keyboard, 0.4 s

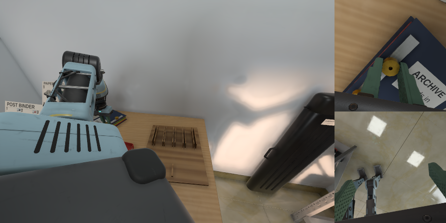R 506 229 -197, 0 100 0, 56 0 -83, 110. L -413 476 600, 0 100 0, -100 0 5, 23. Base. Head 56 33. Camera 536, 0 54 84, 100 0 0

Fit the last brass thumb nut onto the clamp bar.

L> d1 s1 e46 x23
